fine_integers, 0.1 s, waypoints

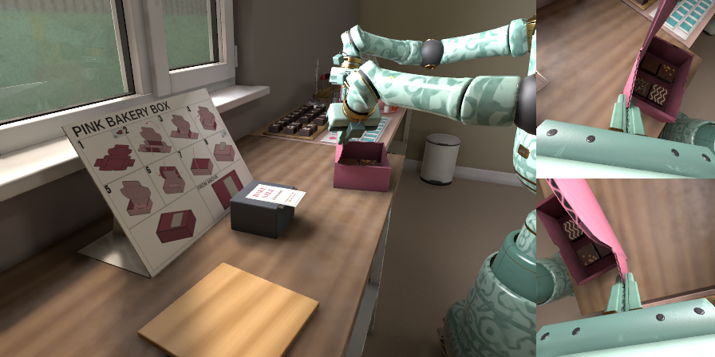R 616 -181 170, 8 29 -95, 97 -26 0, 2. L 613 112 154, 20 -64 -74, -96 -29 -1, 2. Base. Camera 617 1012 425, 19 -90 -39, -98 -20 0
61645,-18146,17011,-23298,-17835,-3679,203,61276,11209,15395,20793,-15505,8024,197,0,0,0

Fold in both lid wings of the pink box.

60590,-17602,16949,-25755,-14680,-4048,0,59861,10450,15335,23119,-12874,8812,0,3,4,2
